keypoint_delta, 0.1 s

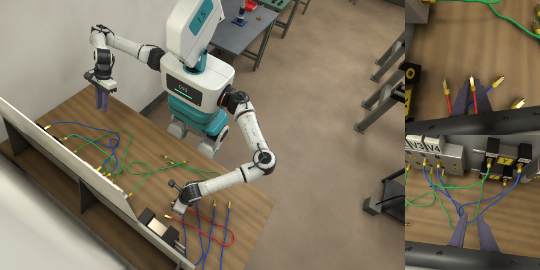R -410 854 719, -21 93 -29, -83 -1 56, 26. L -31 1079 338, -27 95 12, 39 0 92, 15. Base. Camera 1095, 8 82 57, 100 -9 0

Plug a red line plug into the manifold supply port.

L500500500495500487506500514 B500500500
